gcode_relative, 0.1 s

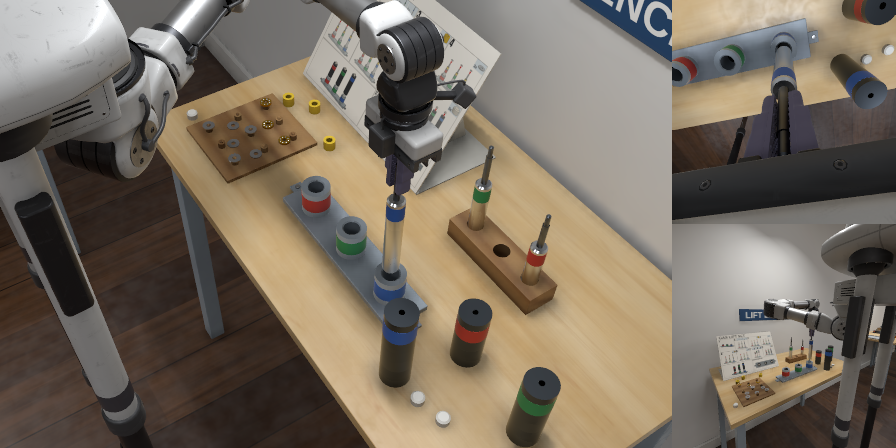R 572 -187 280, 0 0 -100, 0 -100 0, 11. Base. Camera 67 -784 1074, 37 55 -75, 83 -55 0

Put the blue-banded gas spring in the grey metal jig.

G91 G1 X1.0 Y-0.7 Z-2.0 A0.0 B0.0 C0.0 S0.0
